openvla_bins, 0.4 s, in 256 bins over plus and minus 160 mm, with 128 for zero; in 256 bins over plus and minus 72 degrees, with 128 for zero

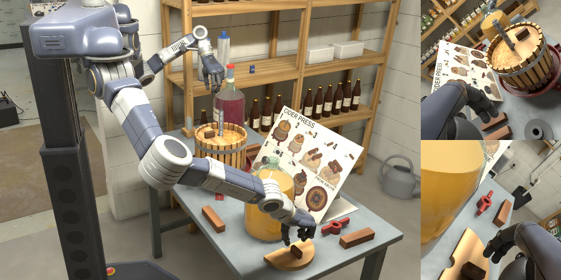R 249 290 1119, 3 88 48, 89 -24 39, 36, tips 15 21 124, 24 71 126, 6 72 125, -10 40 66, -22 39 59. L 3 -220 1642, 0 89 46, -54 -38 75, 34, tips 15 -22 124, 24 -71 125, 6 -72 125, -10 -40 66, -21 -39 60. Base. Camera 1604, 0 -89 -46

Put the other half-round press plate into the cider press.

136 131 132 128 125 126 89 128 129 128 128 129 128 128 128 128 128 128 128 128 128 128 128 128 128 128 128 128 91 128 128 128 128 128 128 128 128 128 128 128 128 128 128 128 128 128 128
